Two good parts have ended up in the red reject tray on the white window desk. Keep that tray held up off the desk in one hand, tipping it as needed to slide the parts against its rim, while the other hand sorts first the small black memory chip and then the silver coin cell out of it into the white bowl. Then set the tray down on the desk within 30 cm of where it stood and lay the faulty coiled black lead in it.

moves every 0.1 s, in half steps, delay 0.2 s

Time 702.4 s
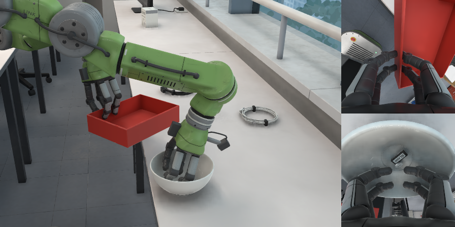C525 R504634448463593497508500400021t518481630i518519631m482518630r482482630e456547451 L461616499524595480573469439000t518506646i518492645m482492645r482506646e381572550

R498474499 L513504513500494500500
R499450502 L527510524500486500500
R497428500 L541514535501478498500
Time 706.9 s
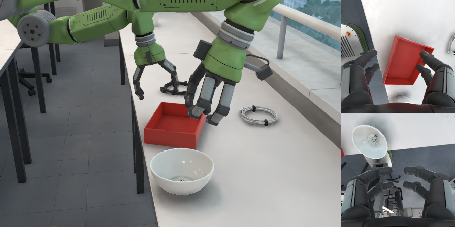C525 R516580419462593497508500400021t518481630i518519630m482518630r482482630e464517437 L494614543521598502597479510100t518558647i518443647m482443647r482557647e404569547

L523476591499462507500t500506501i500492500
L523476591499462507500t500505499m500497500r500503500
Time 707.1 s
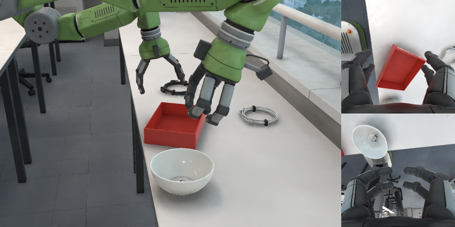C525 R516580419463593497508500400021t518481630i518519630m482518630r482482630e464517437 L496612552518598503595482524122t518569647i518431647m482431647r482569647e408567549

L523476591497460508500t500503499
L521478590497460508500
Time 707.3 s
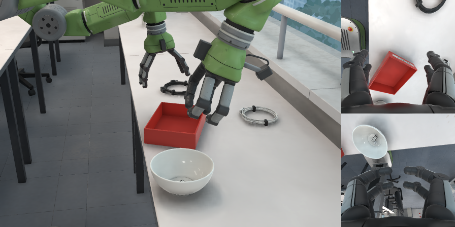C525 R516580419463593497508500400021t518481630i518519630m482518630r482482630e464517437 L499610561514599505592485537127t518572647i518426646m482426646r482574646e413565551

L523476591498462506500
L521478590496462505500
